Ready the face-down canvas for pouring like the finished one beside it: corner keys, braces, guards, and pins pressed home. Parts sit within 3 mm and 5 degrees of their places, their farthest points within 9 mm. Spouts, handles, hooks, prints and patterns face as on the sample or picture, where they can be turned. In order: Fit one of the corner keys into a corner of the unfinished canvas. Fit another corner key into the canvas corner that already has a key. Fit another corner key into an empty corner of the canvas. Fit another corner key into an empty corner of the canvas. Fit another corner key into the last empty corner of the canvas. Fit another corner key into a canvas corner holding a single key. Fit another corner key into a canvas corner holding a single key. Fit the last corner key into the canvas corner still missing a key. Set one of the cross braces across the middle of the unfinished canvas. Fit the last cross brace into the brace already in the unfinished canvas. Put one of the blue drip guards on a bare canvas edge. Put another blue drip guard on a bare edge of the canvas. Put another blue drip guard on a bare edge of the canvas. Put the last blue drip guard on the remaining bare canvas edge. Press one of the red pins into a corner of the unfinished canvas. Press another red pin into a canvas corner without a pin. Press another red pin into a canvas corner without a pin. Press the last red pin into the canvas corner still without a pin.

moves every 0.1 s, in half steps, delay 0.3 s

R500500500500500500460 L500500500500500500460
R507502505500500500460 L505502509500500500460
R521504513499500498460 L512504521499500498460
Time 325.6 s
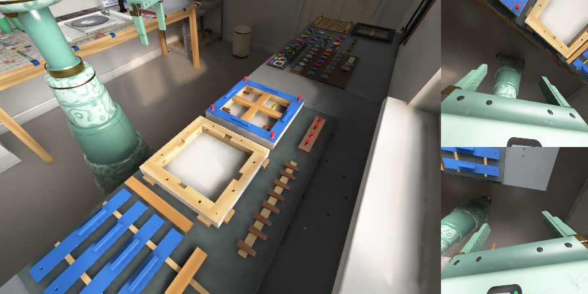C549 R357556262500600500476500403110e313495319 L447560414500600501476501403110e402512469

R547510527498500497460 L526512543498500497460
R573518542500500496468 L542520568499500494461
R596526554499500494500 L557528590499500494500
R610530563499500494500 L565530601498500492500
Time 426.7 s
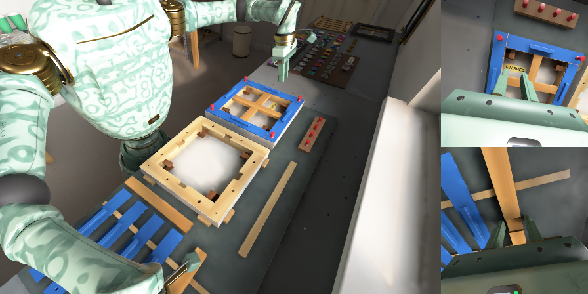C549 R469635254499600502582502442042e407582290 L560602426517598489443500418026e522562497

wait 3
R498484501
R500466504
R505448522
R509442545
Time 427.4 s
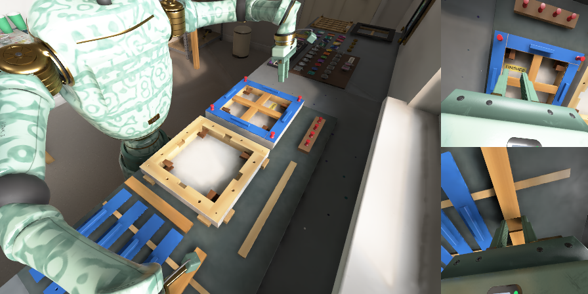C549 R469635254499600502582502442029e407582290 L560602426517598489443500417026e522562497

R514456579500500500500
R520478606
R523494624
R524498631502500499500
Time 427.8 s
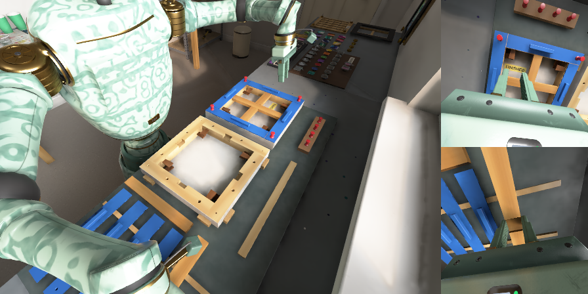C549 R470625260499600501582501442029e406579288 L560602426517598489443500417026e522562497

R525500632
R526500634
R527500636
R526500634
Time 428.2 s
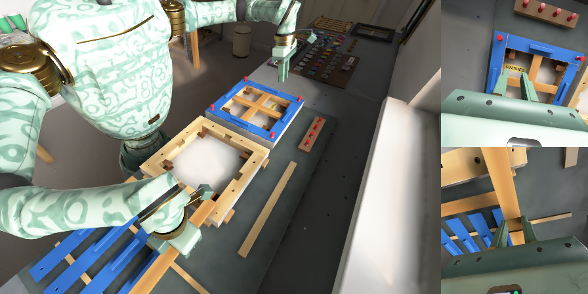C549 R475624285499600501581501442029e404578288 L560602426517598489443500417026e522562497

R525498632
R525498632
R525500632
R525500628
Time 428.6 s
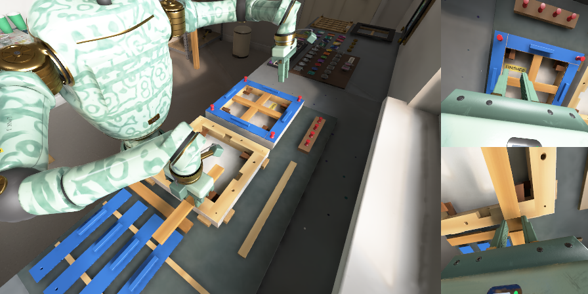C549 R481624312499600501581501442029e412578290 L560602426517598489443500417026e522562497

R521498607
R515498581e546502534
R508504548
R504508523
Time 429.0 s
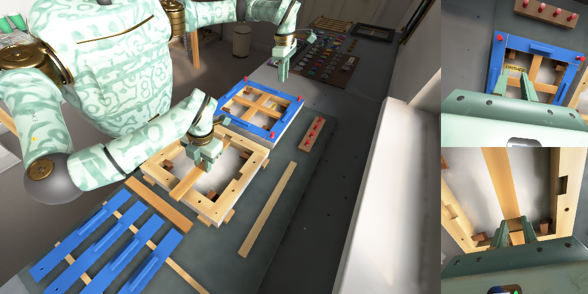C549 R486624339498600501581502442029e426576297 L560602426517598489444500417026e522562497

hold
hold
hold
R502506499494500494500
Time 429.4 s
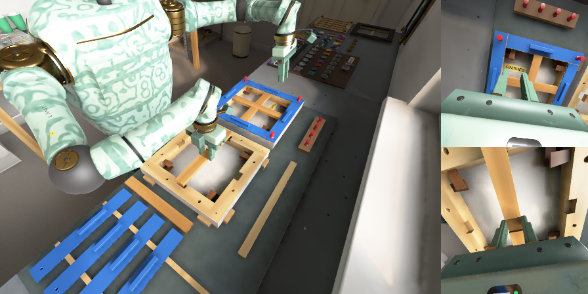C549 R488625348498600501581502442029e433577302 L560602426517598489443500418026e522562497

R502512499491500489500
R500514500491500489500
R500512500493500492500
R500510500
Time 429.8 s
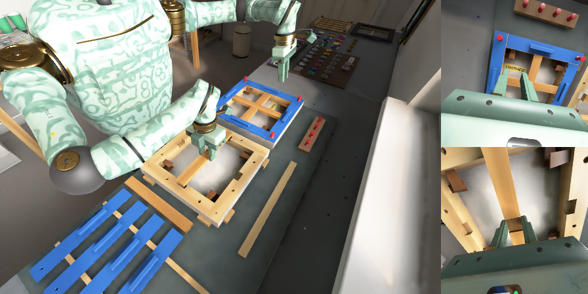C549 R488626348501600499581499442029e433577303 L560602426517598489443500418026e522562497

R499508503
R503506505502500499500
R505506509
R504508507
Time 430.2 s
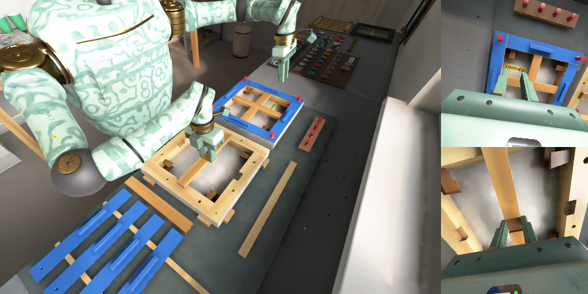C549 R488628348505600495581493442029e432580303 L560602426517598489443500417026e522562497

R504510507502500499500
R499512507
R495510507
R488508511
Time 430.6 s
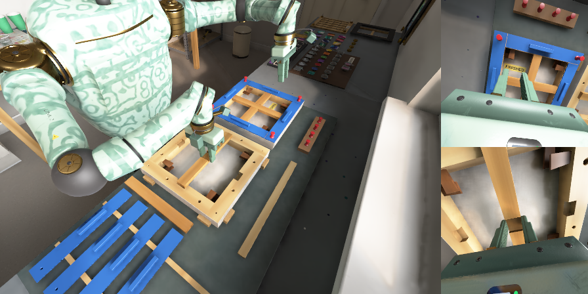C549 R488628348506600496581493442029e432580303 L560602425517598489443501418026e522562497

R483504514
R484504516505500504500
R487504514507500508500
R491508512510500510500
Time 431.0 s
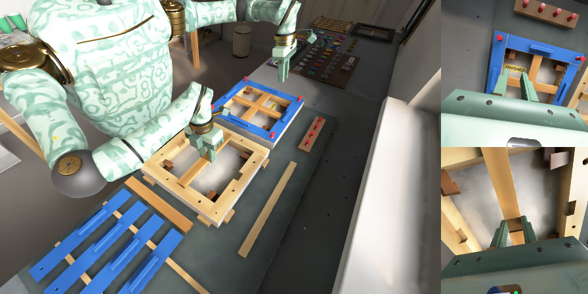C549 R488629348507600494581491442029e432580303 L560603426517598489444500417026e522562497

R493512508511500512500
R495516507509500511500
R497520506508500510500
hold
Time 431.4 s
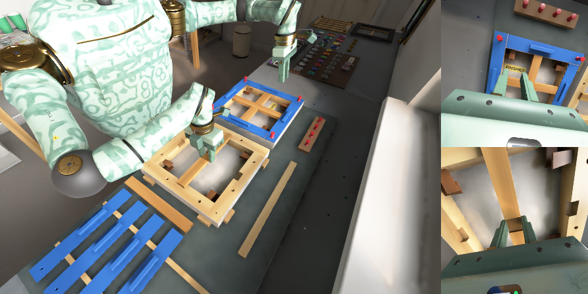C549 R488629348504600497581495442029e432580303 L560602426517598489443500417026e522562497

hold
hold
R497518504
R498524501
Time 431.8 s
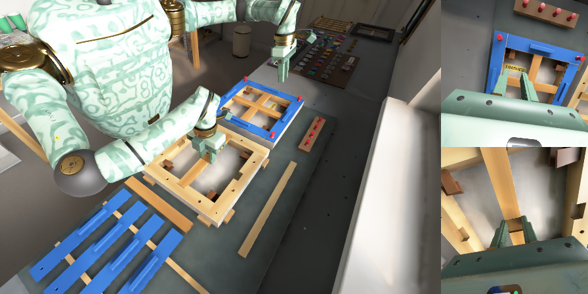C549 R488630348500600501581501442029e432581303 L560602426517598489443500418026e522562497

R498526501
hold
hold
R498508501
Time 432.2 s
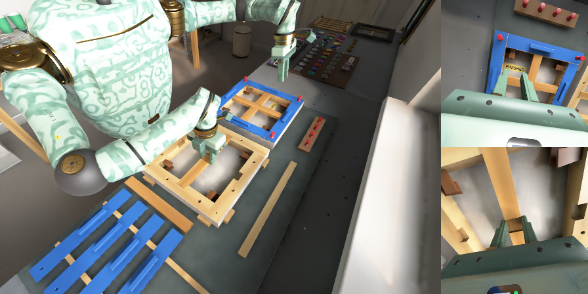C549 R488631348499600501581501442029e432581304 L560602426517598489444500417026e522562497

R498500501500500500500
hold
R500500500500500500511
hold
hold
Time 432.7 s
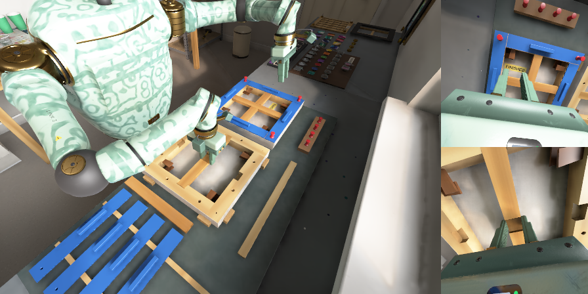C549 R488631348499600501581501442029e432581303 L560603426517598489443500417026e522562497

R498498501
R498496501
R498482501
R499468498500498500495
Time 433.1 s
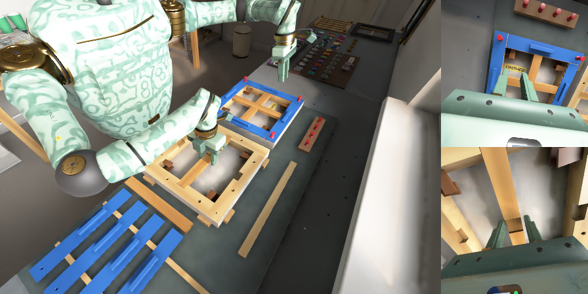C549 R488632348499600501581501442040e432581303 L560602426517598489443500417026e522562497

R494456490500490500500e497478490
R486456478500478500500
R473470455500454500500
R461488434500432500500
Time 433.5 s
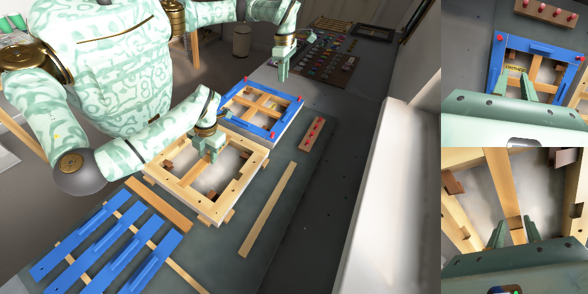C549 R488628348499600501582501442035e433579303 L560602426517598489443500417026e522562497

R452498417500414500500
R447500408498404501500e419536465
R445500405498402501500e418536472
R445500405498402501500e418532477
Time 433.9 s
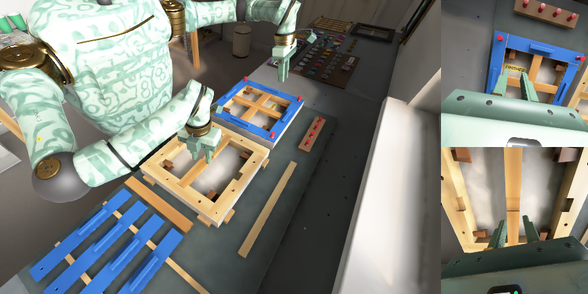C549 R483622340500600501595500469035e426578297 L560602426517598489443500418026e522562497

R447500408499404503500e424526483
R451504415499410503500e432526489
R460514433499430503500e446528498
R472526454500452500500
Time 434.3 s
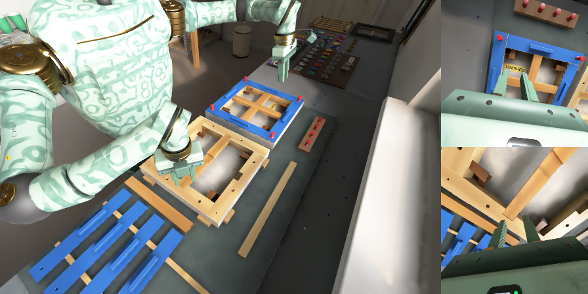C549 R472622320500600501593499537035e409585291 L560602426517598489443500418026e522562497

R486534478500476500500
R494534494
R500522500498498501500
hold
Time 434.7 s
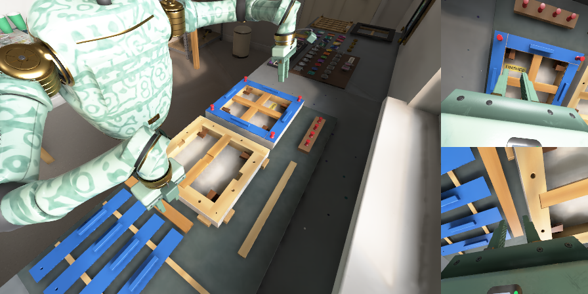C549 R464625306499600502562499578035e397591290 L560602426517598489443500418026e522562497

hold
hold
R487500509
R474500519
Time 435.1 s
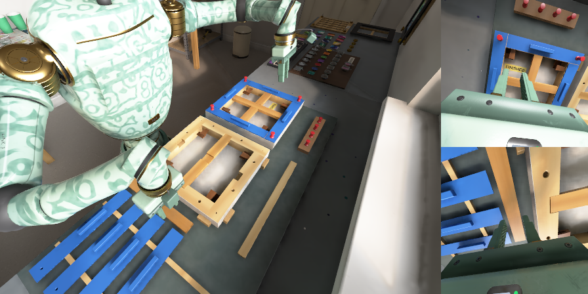C549 R463630305499600501559500581035e396594292 L560602426517598489443500417026e522562497

R457500530502500499500
R449502535
R459512529502500499500
R477522517
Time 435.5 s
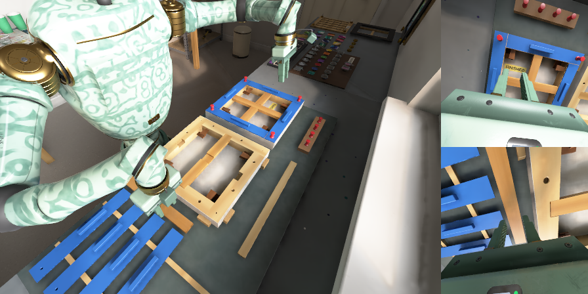C549 R461630307499600501559500581035e394594291 L560602426517598489443500418026e522562497

R492526507e488524511
R497522502e495524512
R498512501e497514506
hold
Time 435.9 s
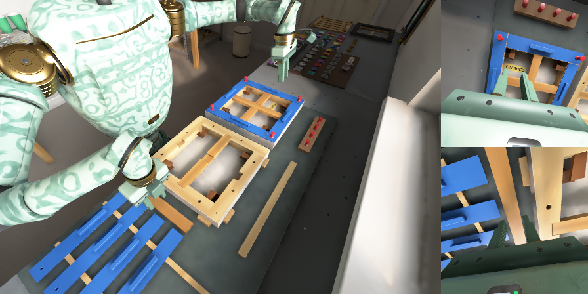C549 R453632312500600502559499581035e387595291 L560602426517598489443500418026e522562497

hold
R498500501500500500465
hold
hold
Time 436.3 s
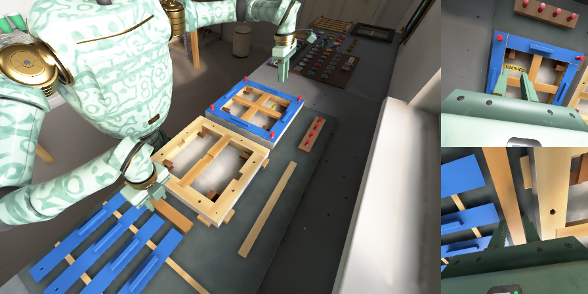C549 R453635312500600502559499581035e386598292 L560602426517598489443500418026e522562497

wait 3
R500486500
R502468503
R511446512
R523436526
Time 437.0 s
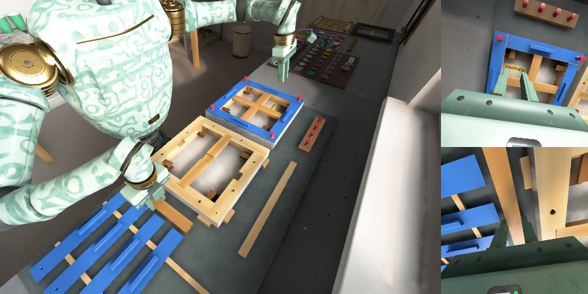C549 R452635312499600502559499581029e386598292 L560602426517598489443500417026e522562497

R547448547
R567470568
R582488583500498500500e614496528
R589494590e617502543
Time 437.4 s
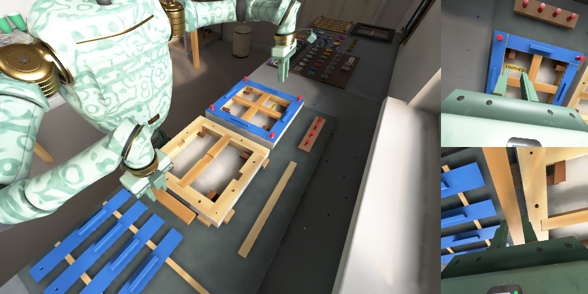C549 R456624316500600502559499581029e391591289 L560602426517598489443500417026e522562497

R589498590499500498500e613502552
R585498588e604500557
R571500575e583502555
R555500559
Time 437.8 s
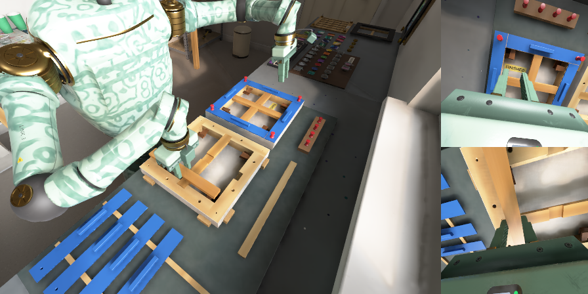C549 R473622333498600502558499581029e413588294 L560602426517598489444501417026e522562497

R532502533
R513508516
hold
hold
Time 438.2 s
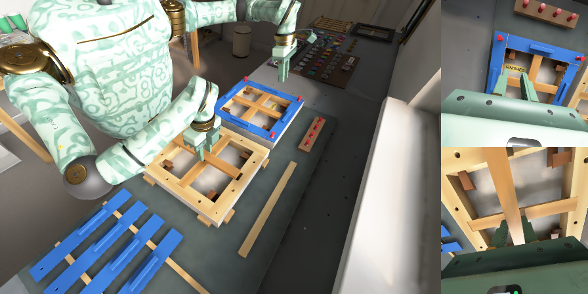C549 R487622347499600501559500581029e431588305 L560602426517598489443500417026e522562497

hold
R501506497493498504500
R503512494488498507500
R504514495488500507500
